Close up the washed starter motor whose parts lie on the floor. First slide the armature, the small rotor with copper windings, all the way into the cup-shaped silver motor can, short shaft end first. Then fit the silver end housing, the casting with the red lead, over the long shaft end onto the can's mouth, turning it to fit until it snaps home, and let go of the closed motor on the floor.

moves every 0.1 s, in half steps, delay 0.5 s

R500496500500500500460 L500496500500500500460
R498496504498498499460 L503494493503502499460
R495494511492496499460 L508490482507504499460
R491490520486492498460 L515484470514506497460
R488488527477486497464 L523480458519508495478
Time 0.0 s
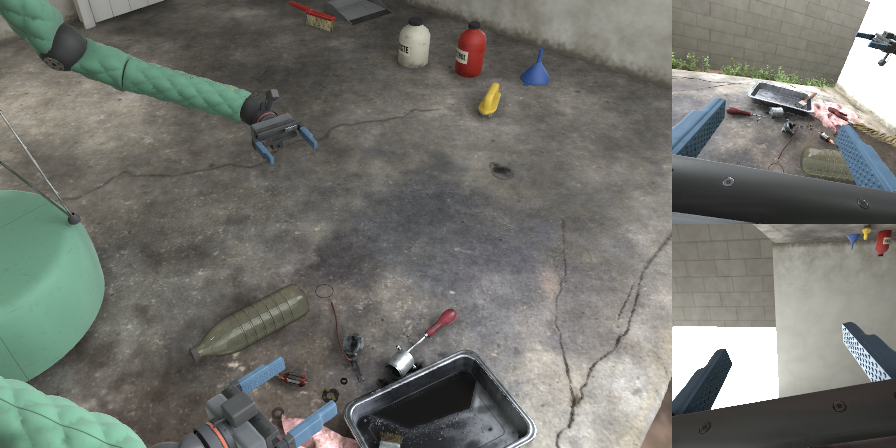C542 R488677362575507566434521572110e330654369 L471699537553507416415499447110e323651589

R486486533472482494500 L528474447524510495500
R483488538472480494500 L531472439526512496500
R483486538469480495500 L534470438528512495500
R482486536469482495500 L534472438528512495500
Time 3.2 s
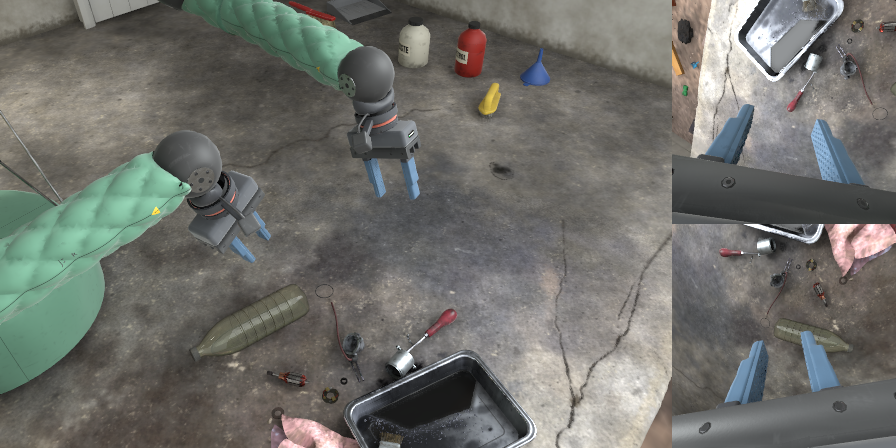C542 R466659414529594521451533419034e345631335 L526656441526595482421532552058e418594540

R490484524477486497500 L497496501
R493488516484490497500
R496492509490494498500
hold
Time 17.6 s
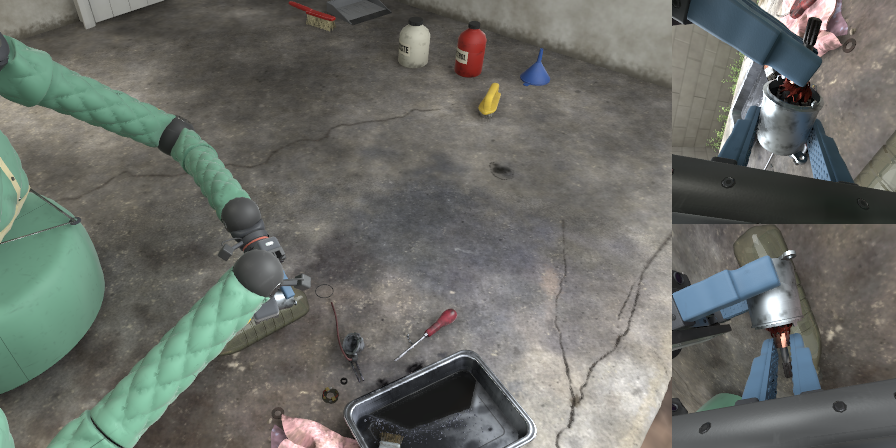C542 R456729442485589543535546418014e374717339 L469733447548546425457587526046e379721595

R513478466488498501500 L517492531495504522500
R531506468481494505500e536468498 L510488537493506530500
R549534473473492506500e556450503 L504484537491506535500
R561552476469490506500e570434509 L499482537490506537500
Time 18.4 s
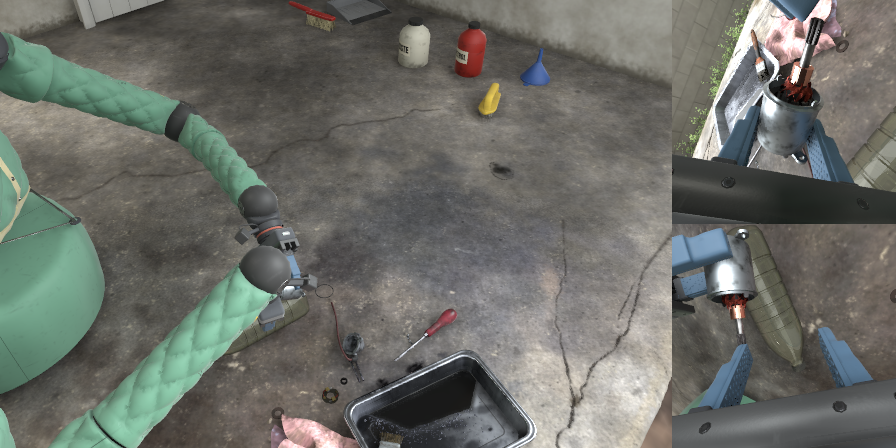C542 R460727434482592534537538415066e377712336 L473732454536550422442578523046e383713600

L497502492
L500494500
hold
R500496500 L498496499
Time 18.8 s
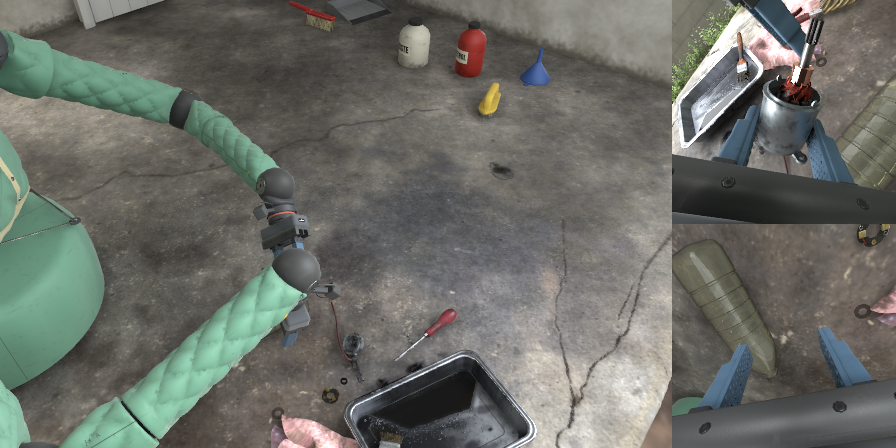C542 R467735431478596519540527412066e388702338 L473729461520553418425563522046e386706605

Re497514512
Re495524517
Re492528518
hold
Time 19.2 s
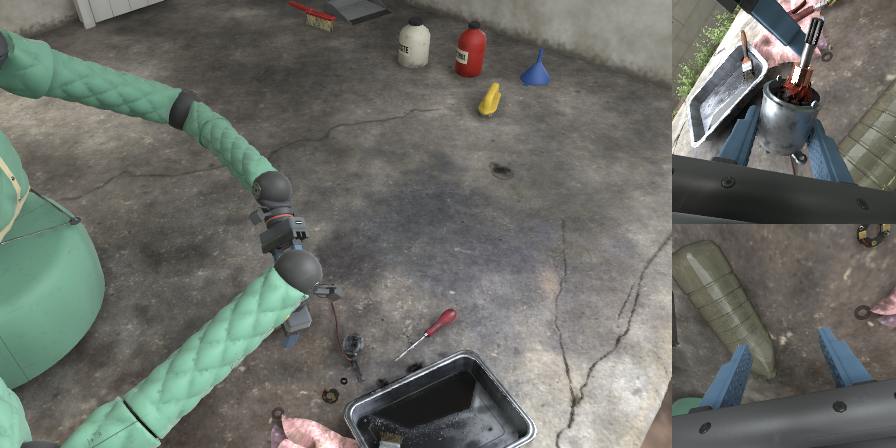C542 R468736431477595519539527412066e388702338 L473730459525553419430567522046e386706605

hold
hold
R500498500
R500498500500500500497
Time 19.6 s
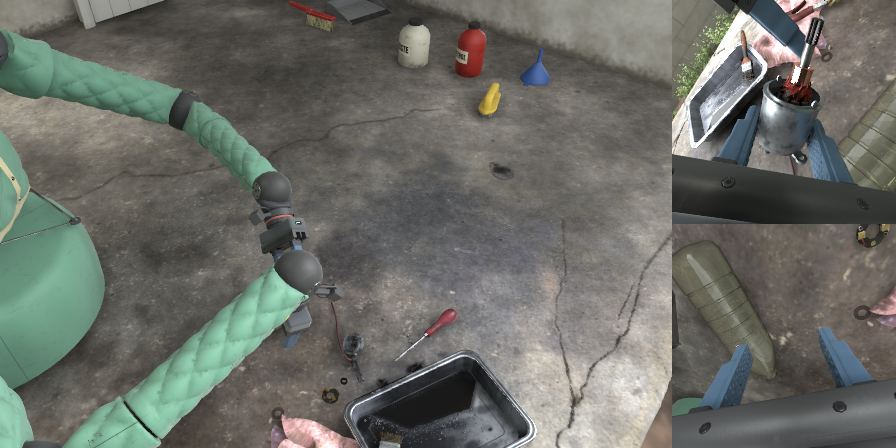C542 R468735431477595519539527412066e387704339 L473730459525553419430567523046e386706605

R513508521502500496500e515488506 L499490513497500507500
R537524551502500490500e533486525 L499484532495502522500
R551534568504500486500e536500546 L499478548493506530500
R551536568504500486500 L497478551492506534500
R562528558497498492500 L498476554492506534500
R577516538487496501500 L498476554492506534500
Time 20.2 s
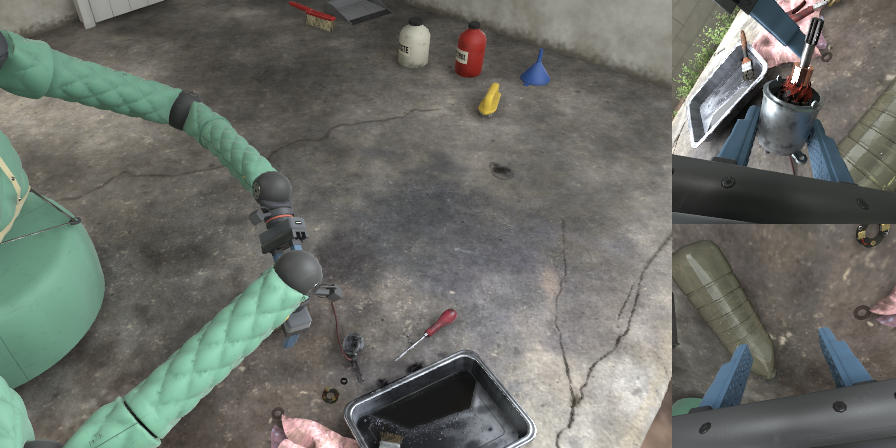C542 R468736431477595519539527412066e387706340 L473730459525553419430567523046e386706605

R575510522478494506500 L499476556491506535500
R559510510471492507500 L498474554491506535500
R542510503466492507500 L497474551492506534500
R533508499466492509500e553458569 L500476550493506532500
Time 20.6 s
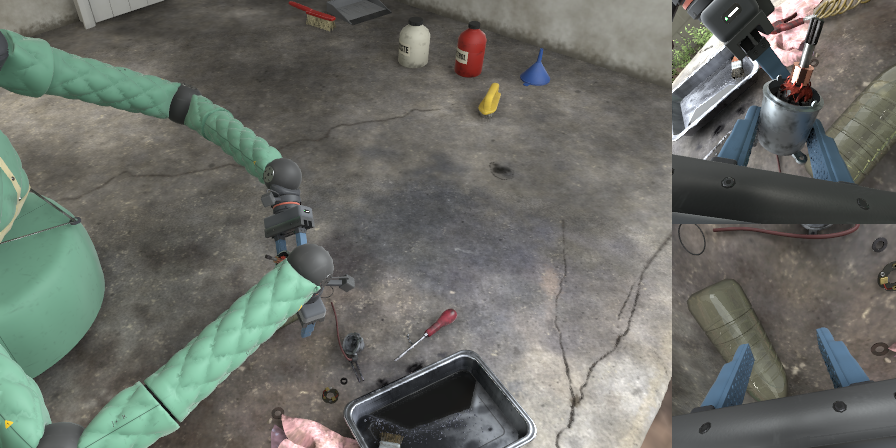C542 R477743444485597521542526413063e394705348 L473727468512553416418553522046e385703609

R531510498465490511500e558440567 L499482537495506522500
R531510498465490511500e559428570 L500490515498502510500
R529508498466492509500e551440579
R531508498466490509500e545444592 L500496500
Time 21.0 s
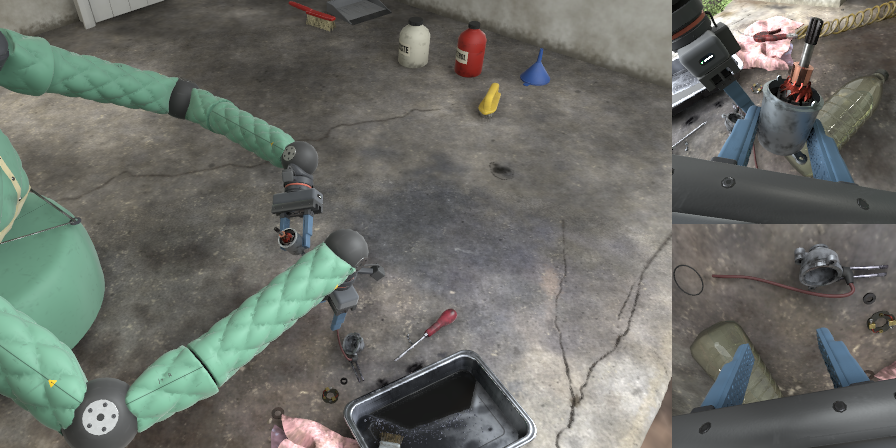C542 R492747449480598505545514412063e407699365 L473722479494548413408532523046e384701613

R529508498467490510500e539454600
R529504499467492510500
R520502500476494505500
R508498501
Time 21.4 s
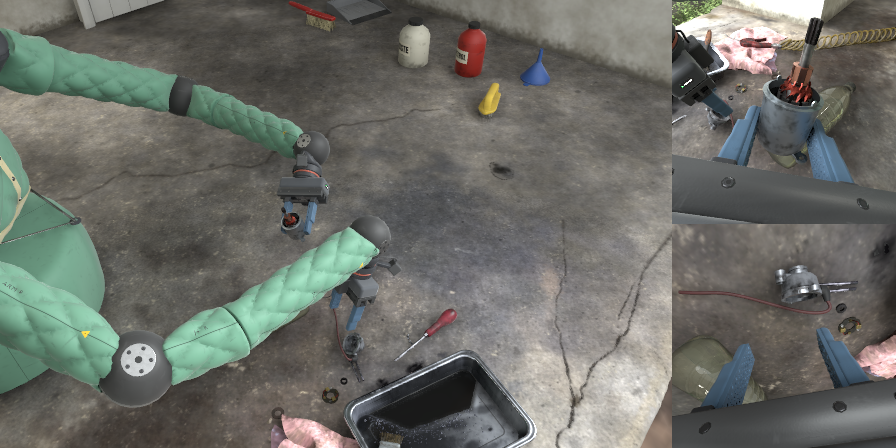C542 R500750449472594478551495414063e420686379 L473719487484543411405517526046e383700614

R501496498498498499500
R498498499 L500494500
hold
R497508497500502500500
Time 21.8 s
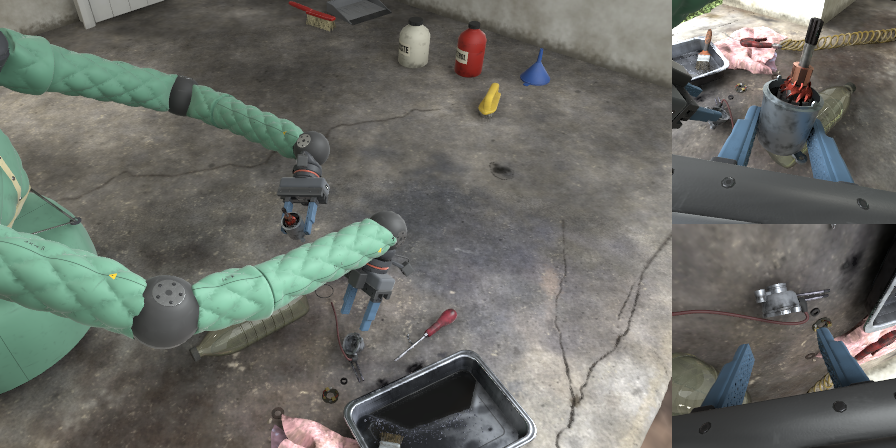C542 R506752448467582454557478421063e428675398 L473719487484543411405517525046e383700614

R494524493499502502500 L498496499
R492542488498502504500
R490556483498502504500
R489554484499502502500 L500496500
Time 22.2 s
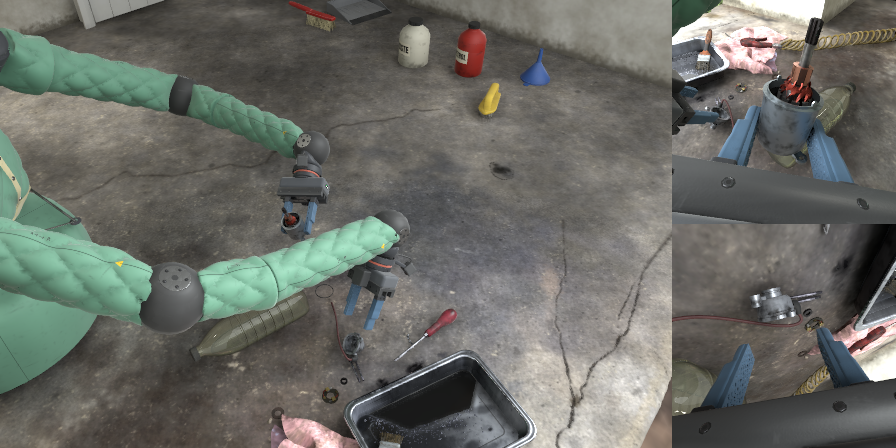C542 R507752448468580449559475423063e429675402 L473719487484544411405517525046e383699614

R492540488
R495524491
R496516494
R497508497
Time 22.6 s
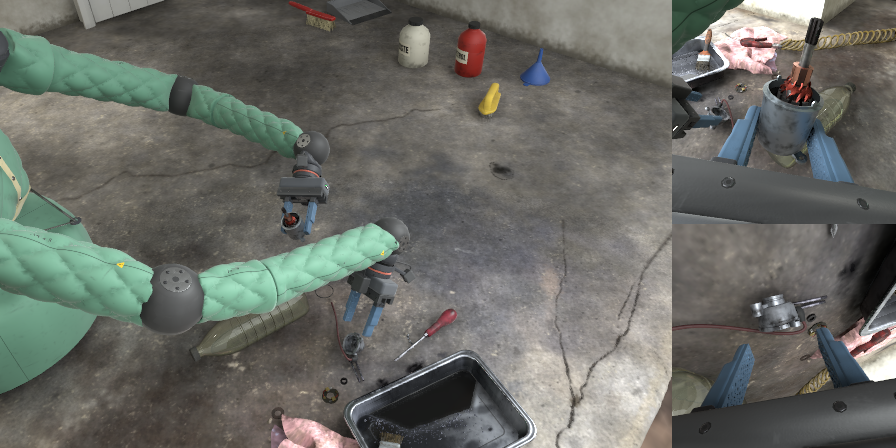C542 R507758447466579449558475422063e428678404 L473719487484544411405517525046e383700614

hold
hold
hold
hold
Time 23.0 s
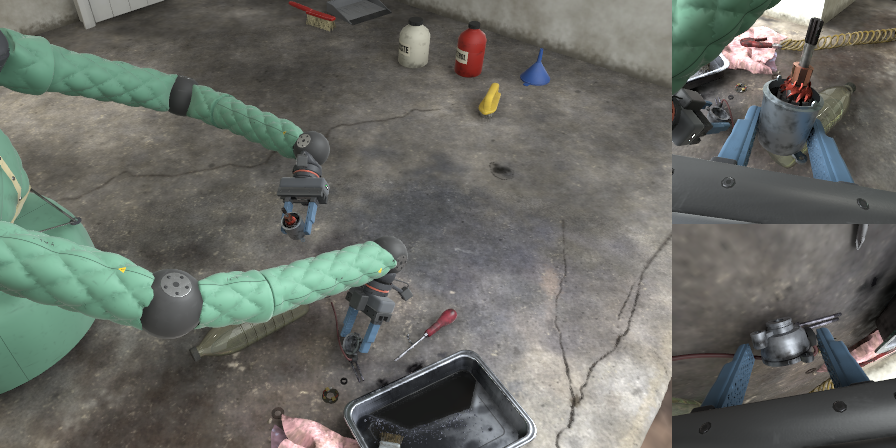C542 R505768444464578449558476422063e426683405 L473719487484544411405517525046e383700614

R500498500500500500460
R500498500500500500460
R497496501500500500460
R498496499500500500460
R500496500500500500490
R500496500500500500490
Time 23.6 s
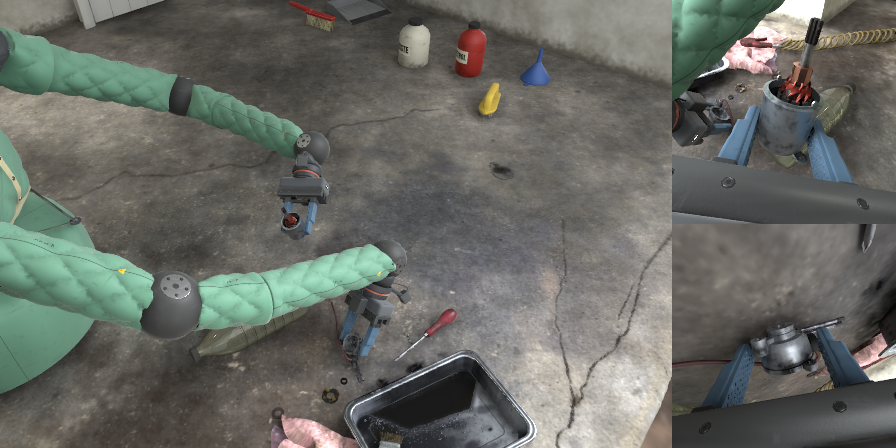C542 R505769444465579449558476422063e426683405 L473719487484544411405517525046e383700614

R497492501503500499490 L502496501
R499480502506500496500 L508498501499502506500
R502466501510500493500e504488471 L512500503498502510500
R504448506517500490500
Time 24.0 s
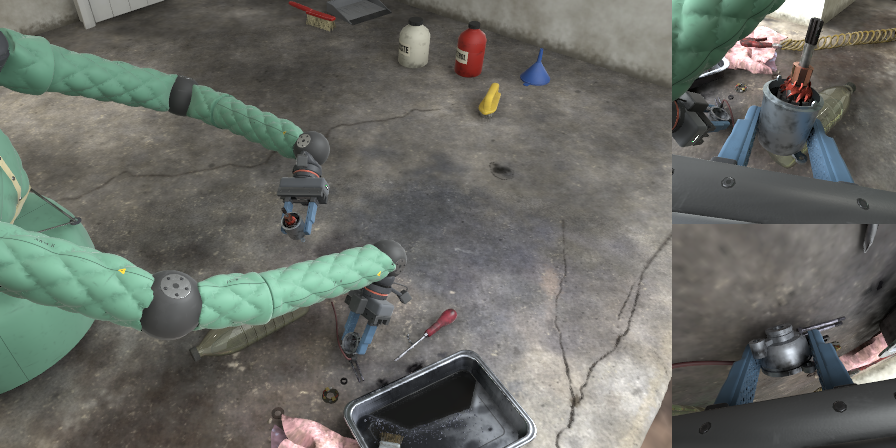C542 R505769444464578449558476422047e425683405 L473719487484544411405517525046e383700614

R507438510525502489500 L504498502499500502500
R512444516530502487500 L510500502499500508500
R516460522531500483500 L518502504496500514500
R518468528532500481500 L520504504495502515500
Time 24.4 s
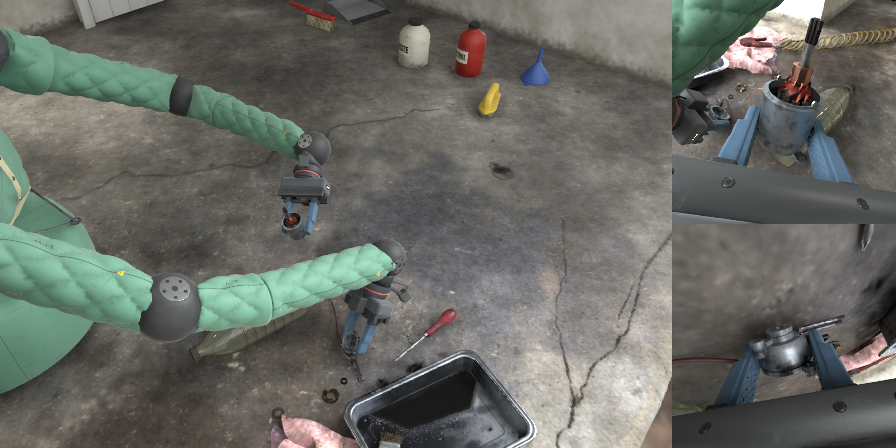C542 R505768444465580451558476422047e426683403 L474720487483543411405515526046e384700613

R520472529534500482500 L521506507495502515500
R523472527534500482500 L521506507495502515500
R523472527534500482500 L523506508495502517500
R520474529532500481500 L523504508495500517500
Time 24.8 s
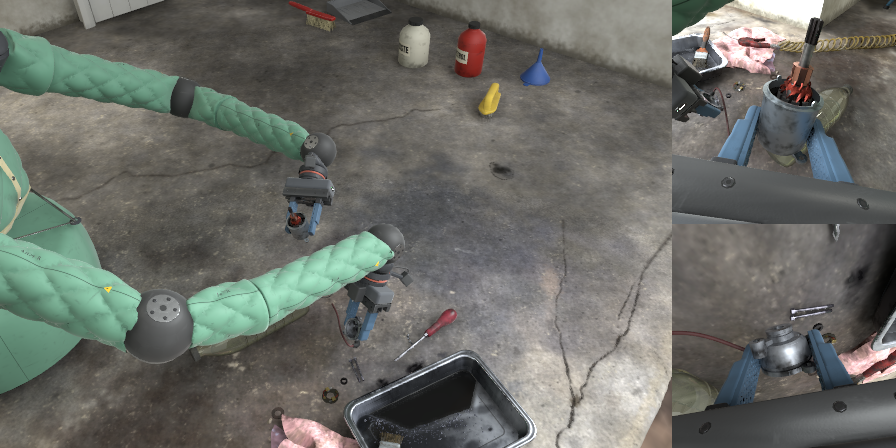C542 R507757446473589465555485418047e425679389 L475721488481541411404511526046e385700612

R520472529532500481500e484516471 L524506506496500518500
R522470529534500482500e483516473 L524506506497502516500
R523470527535500480500 L525504509495502515500
R520470529535500480500 L524504506495502517500
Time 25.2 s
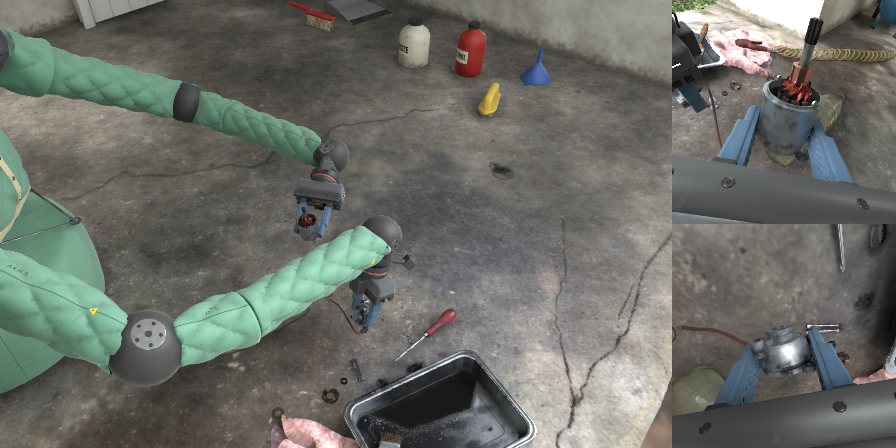C542 R511751452486598488554497416047e423679379 L480723489474535410404500527046e389701607

R521470527534500482500 L524506506495502517500
R520468529534498482500 L524504506495502517500
R523468527532500481500 L523504508496502518500
R521468527532500481500 L523504508497502516500
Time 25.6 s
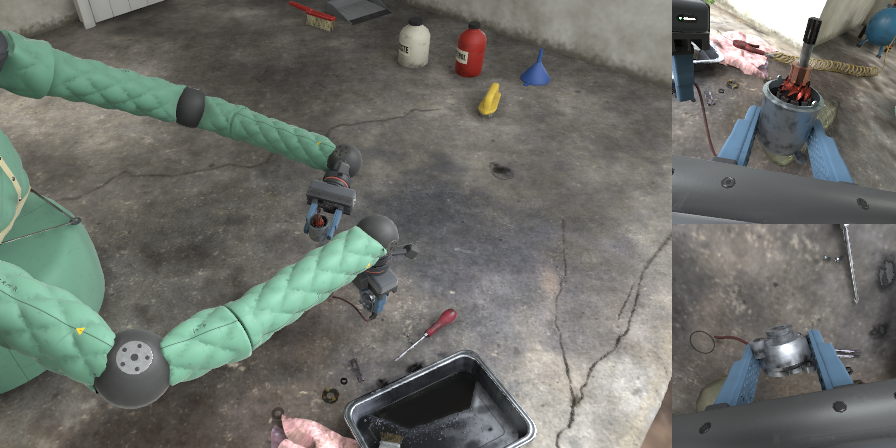C542 R516745458499599512555510417047e420682372 L485725491469529409405488528046e392702602

R518468528534500482500 L524506506495500515500
R516472529534500482500 L524504506495500515500
R513472534533500480500 L524504506495502515500
R510474537532500481500e478542510 L523502508495502515500
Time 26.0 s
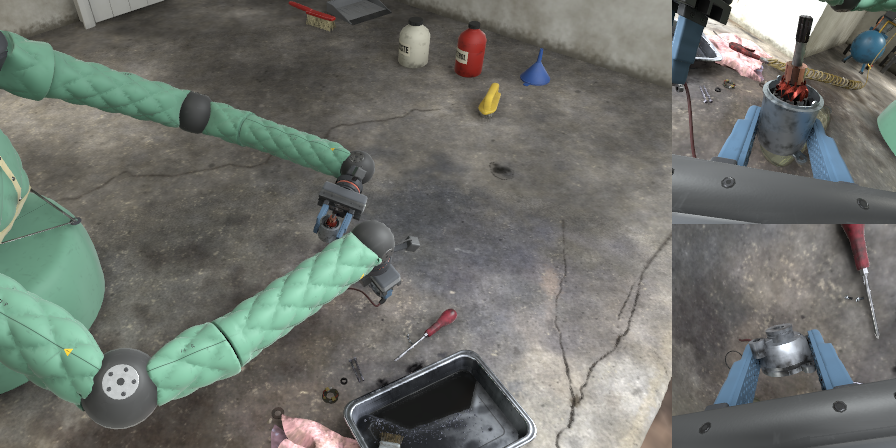C542 R521739465513592536558523422047e415687367 L491727493465521409408477531046e396702595

R507474538534500482500e477544514 L519504506495502515500
R508474536534500482500 L514502504497500512500
R506476536534500482500 L510500502499500506500
R506476536532500481500 L507498503498500505500
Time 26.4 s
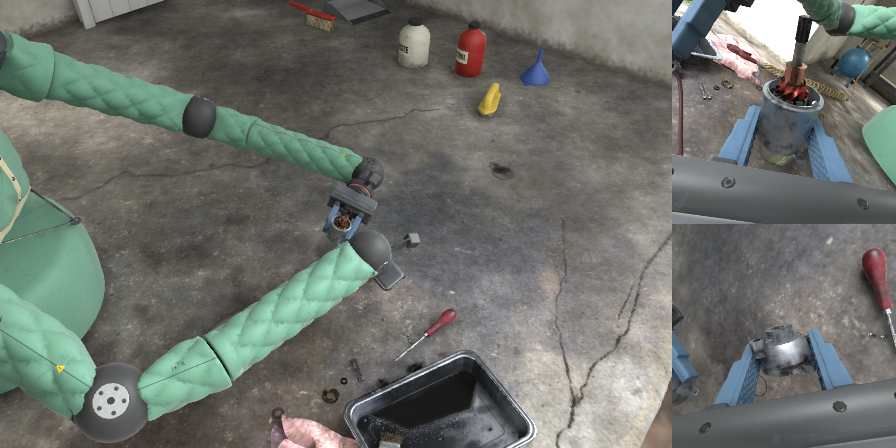C542 R525733471524578557562533429047e411694365 L496729494462513409412466532046e400702588

R505476537532500481500 L505498502498500505500
R506474536534502482500 L504498500
R504474535534502482500
R505474533532500481500
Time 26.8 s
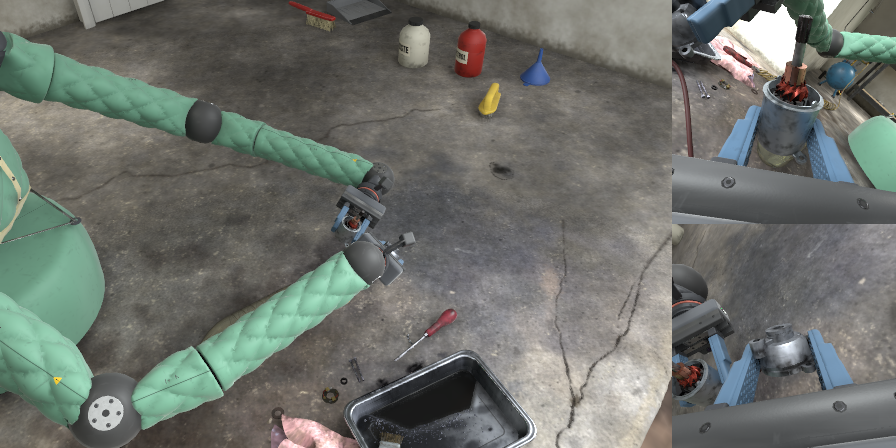C542 R528729479533558574567541438047e406702367 L500730496459506409416458534046e404701581

R505476533532500481500
R503474532532500481500
R503478528529502484500
R502482520523502488500
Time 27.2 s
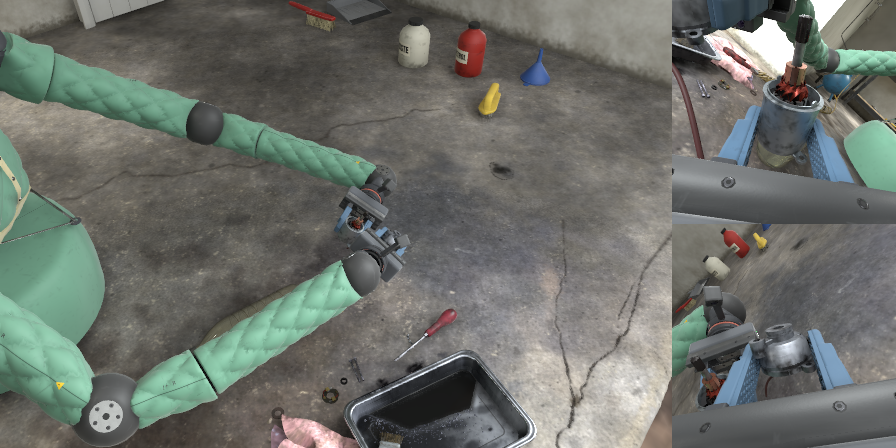C542 R529724487540534585573545448047e400713375 L502731496459504409418455535046e406701579

R501488513514500493500
R502490505506500496500
hold
hold
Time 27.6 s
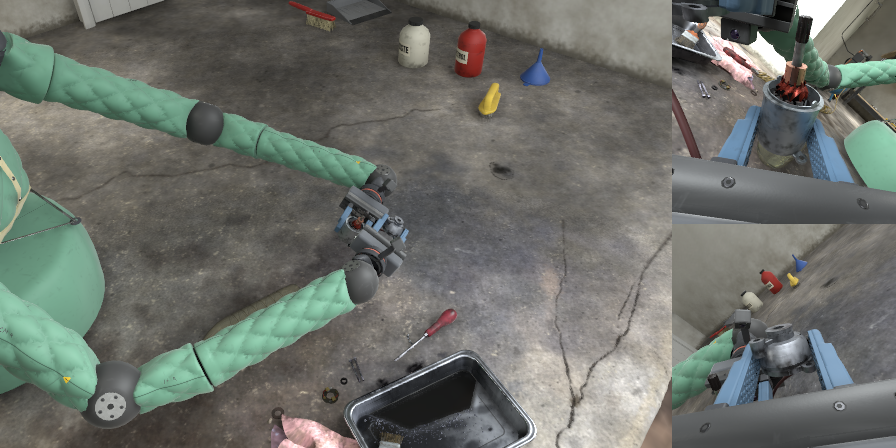C542 R530719494542507590579546460047e395725390 L502731496459504409418455535046e406701579

hold
R498496499
R496488500500498500500e503498497
R491480500e504496491 L498494499
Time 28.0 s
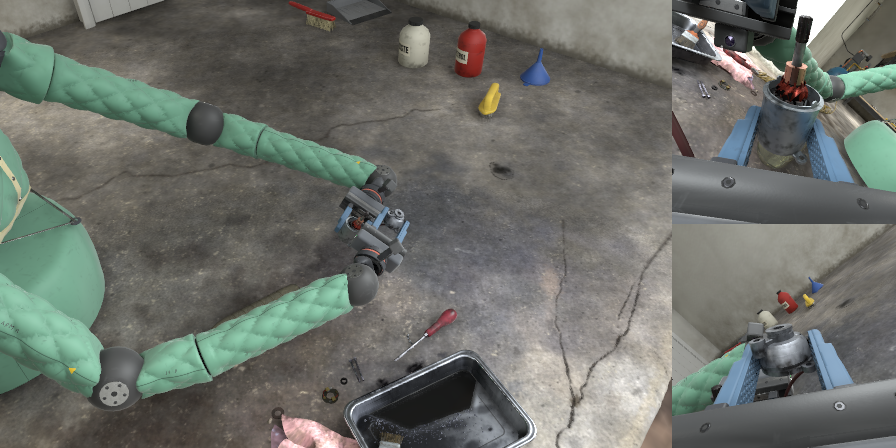C542 R531717497543494590582545464047e392729400 L502731496459504409418455535046e406701579

R476466500500496500500
R458458501
R447464501
R446474503
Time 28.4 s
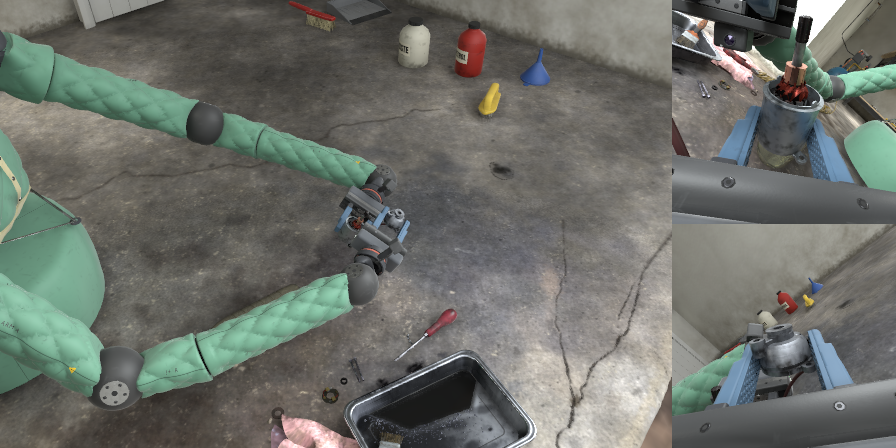C542 R531717498543494590582545464047e392729400 L502731496459504409418455535046e406701579

R460484502
R478490501
R488496501
hold
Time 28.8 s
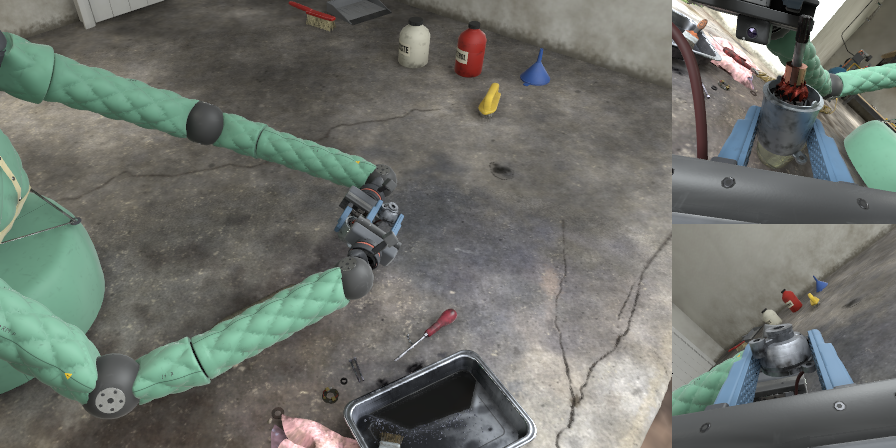C542 R526711498541495591582545466047e391729394 L502731496459504409418455535046e406701579

hold
hold
hold
hold
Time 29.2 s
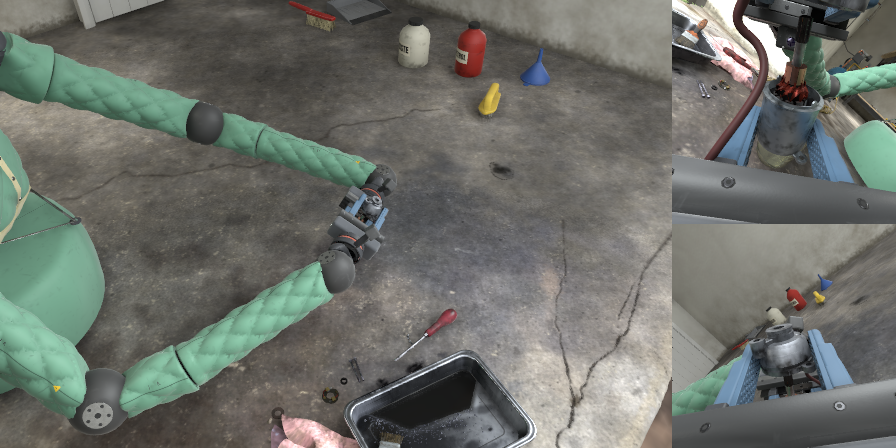C542 R517708498541495591583545466047e387732389 L502731496459504409418455535046e406701579

R501494498
hold
R499496497
hold
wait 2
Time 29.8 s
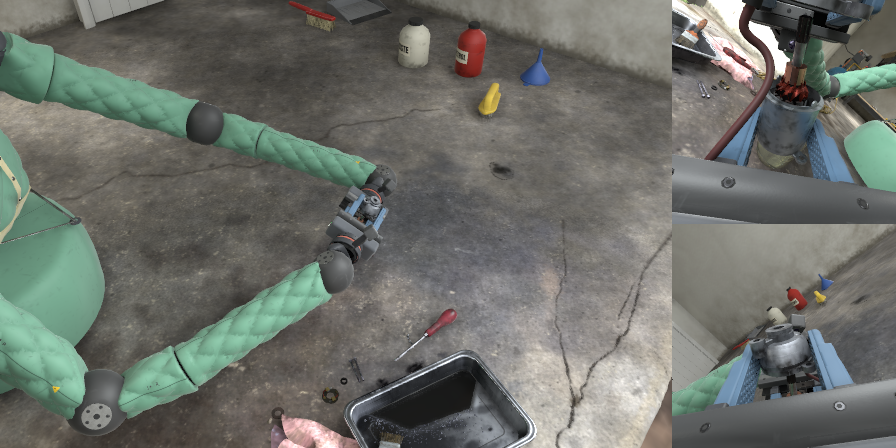C542 R517708498541495591583545466047e386732389 L502731496459504409418455535046e406701579

R497500501
R496504500
R494506499
R494506499
R494506499e496502500
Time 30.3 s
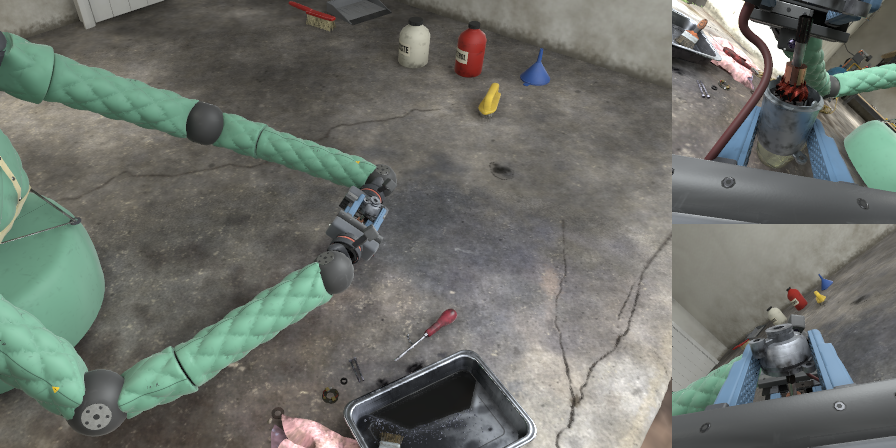C542 R517708498541495591583545466047e386732389 L502731496459504409418455535046e406701579

R494506499e496502498
R494506499e494506504
R494508499e492508508
R496506500e494508508
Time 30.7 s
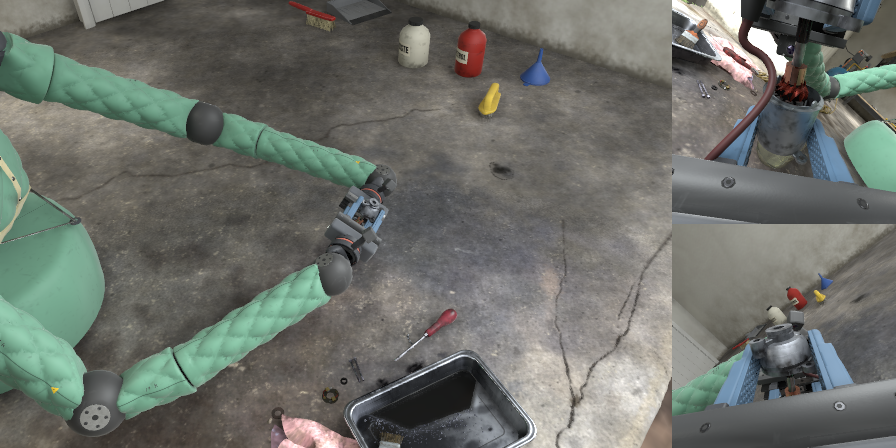C542 R516710498541495591583545466047e385733389 L502731496459504409418455535046e406701579

R496506500e494508508
R494506499e492508508
R494506499e492508508
R494506499e492508508
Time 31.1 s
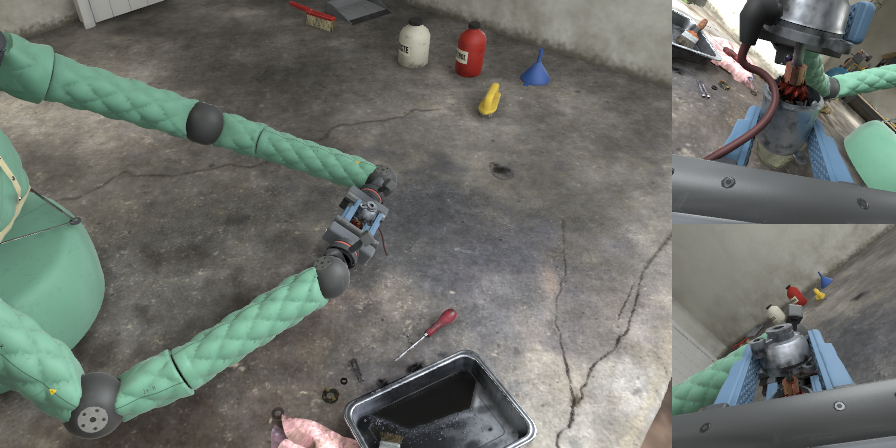C542 R515712498541495591583545466047e384733388 L502731496459504409418455535046e406701579

R495506502
R493504501502498501500
R490504502502496501500
R490502502503494499500
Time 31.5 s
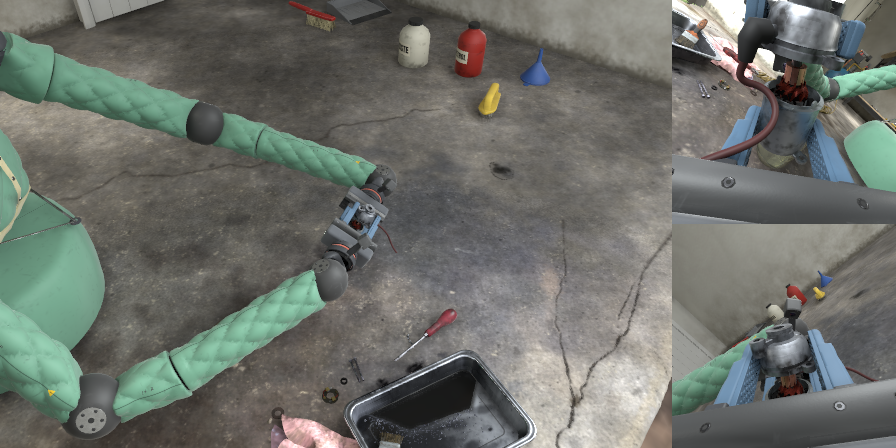C542 R514714498541495591583545466047e383734388 L502731496459504409418455535046e406701579

R490502502504494500500
R490504502504494500500
R493502501
hold
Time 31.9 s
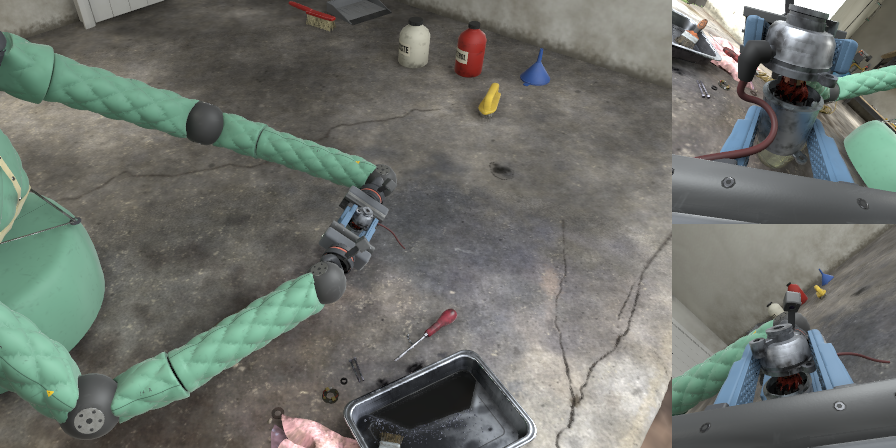C542 R512716499540494592583546467047e382736389 L502731496459504409418455535046e406701579

hold
hold
hold
R496500500500498500500
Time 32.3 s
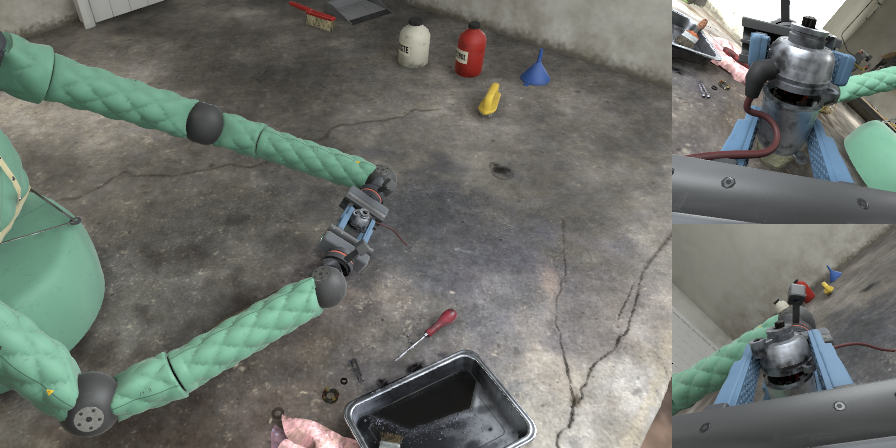C542 R511718499536492593584546472047e380737391 L502731496459504409418455535046e406701579

R495504502498496499500
R495504502
R495502502
R496502500
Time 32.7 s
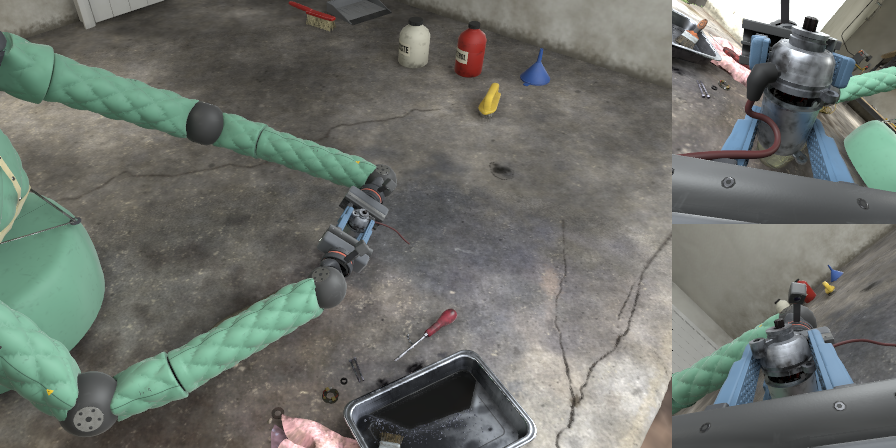C542 R510718499536492593584546472047e380737391 L502731496459504409418455535046e406701579

R496502500
R497500501498502499500
R497500501
R498500499497504501500
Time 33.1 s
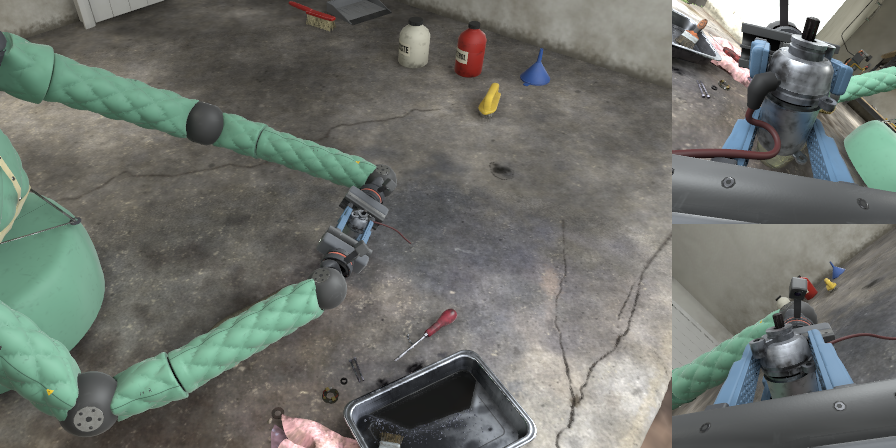C542 R510719499534492594585546473047e380737391 L502731496459504409418455535046e406701579

R498500499497504501500
R498500499497504501500
R497500501497506501500
R497500501497506501500
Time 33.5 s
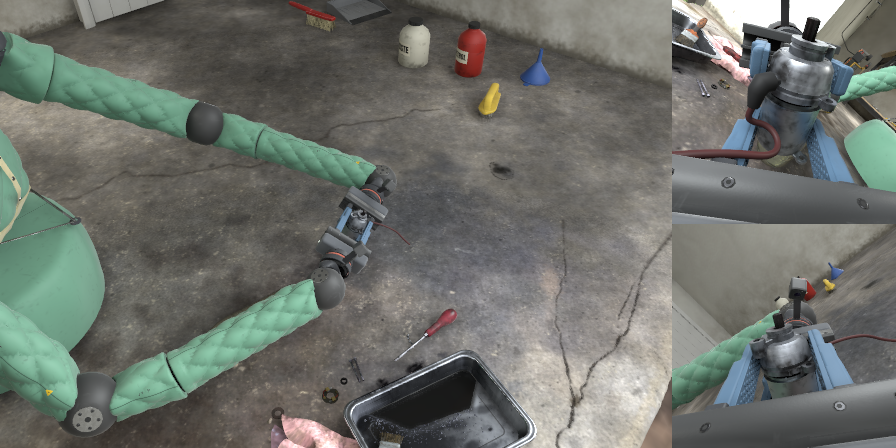C542 R509719500535493593585545472047e380738391 L502731496459504409418455535046e405701579

R497500501497504501500
R498498499497504501500
R498498499497504501500
R498498499497504501500
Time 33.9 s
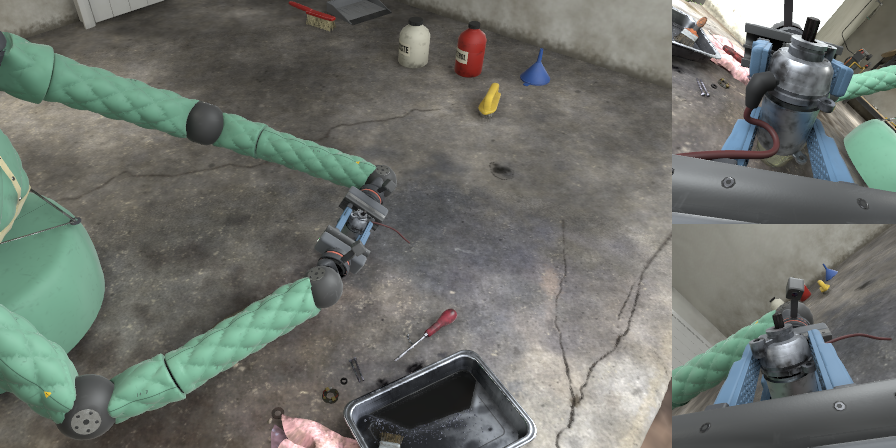C542 R510720499538494592583545468047e379738390 L502731496459505409418455535046e406701579

R498498499497504501500
hold
hold
R500498500498502499500 L502494501500500500500
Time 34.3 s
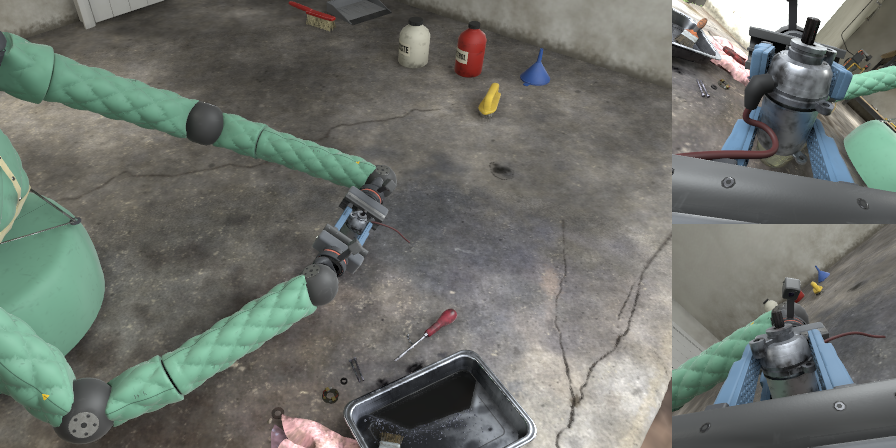C542 R509720499542496591582545464047e379738388 L502731496459504409418455535046e406701579

R500498500497504501500
R498498499497504501500 L500494500
R498498499497504501500
R500496500500500500500 L500496500500500500500
